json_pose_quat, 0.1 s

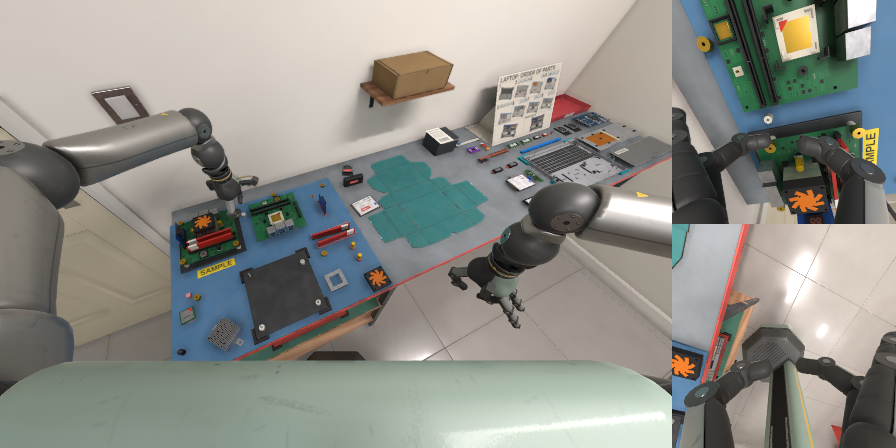R 318 -341 130, -3 -5 -100, -60 -80 6, 23, tips 0 -21 129, 23 103 129, 0 20 131, -23 103 129. L 629 333 94, 4 0 -100, -99 -10 -4, 26, tips 0 23 129, 23 -102 129, 0 -21 131, -23 -103 129. Base. Head 0 54. Camera 128 0 693, 58 0 -81, 0 -100 0
{"right": {"position": [0.318, -0.341, 0.130], "rotation": [0.029, 0.949, -0.314, -0.005], "gripper": 0.023, "thumb": [0.000, -0.021, 0.129], "index": [0.023, 0.103, 0.129], "middle": [0.000, 0.020, 0.131], "ring": [-0.023, 0.103, 0.129]}, "left": {"position": [0.629, 0.333, 0.094], "rotation": [0.016, -0.741, 0.671, -0.014], "gripper": 0.026, "thumb": [0.000, 0.023, 0.129], "index": [0.023, -0.102, 0.129], "middle": [0.000, -0.021, 0.131], "ring": [-0.023, -0.103, 0.129]}, "base": [0.000, 0.000, 0.000], "head": [-0.001, 0.944]}

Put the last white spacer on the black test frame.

{"right": {"position": [0.319, -0.342, 0.131], "rotation": [0.028, 0.949, -0.314, -0.006], "gripper": 0.024, "thumb": [0.000, -0.022, 0.129], "middle": [0.000, 0.020, 0.130]}, "left": {"position": [0.657, 0.353, 0.080], "rotation": [0.024, -0.832, 0.554, -0.012], "thumb": [0.000, 0.022, 0.129], "index": [0.023, -0.102, 0.130], "ring": [-0.023, -0.103, 0.130]}, "base": [0.000, 0.000, -0.001]}
